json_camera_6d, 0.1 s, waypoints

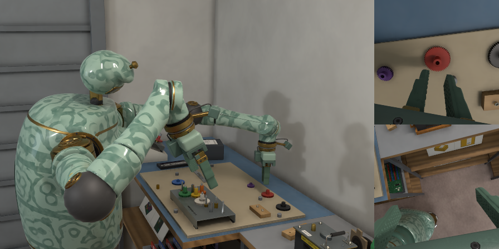R 36 118 1037, 38 85 35, 34 22 -91, 110. L 298 211 1658, -1 97 23, 1 23 -97, 23. Base. Camera 680, 0 -97 -24
{"right": {"position": [0.036, 0.118, 1.037], "rotation": [0.858, -0.471, 0.205, 0.342, 0.224, -0.913], "gripper": 0.110}, "left": {"position": [0.298, 0.211, 1.658], "rotation": [1.000, 0.004, 0.007, 0.006, 0.234, -0.972], "gripper": 0.023}, "base": [0.000, 0.000, 0.000]}

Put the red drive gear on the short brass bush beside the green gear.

{"right": {"position": [0.036, 0.118, 1.037], "rotation": [0.858, -0.471, 0.205, 0.342, 0.225, -0.913], "gripper": 0.110}, "left": {"position": [0.300, 0.214, 1.659], "rotation": [1.000, -0.005, 0.014, 0.014, 0.243, -0.970], "gripper": 0.023}, "base": [0.000, 0.000, 0.000]}
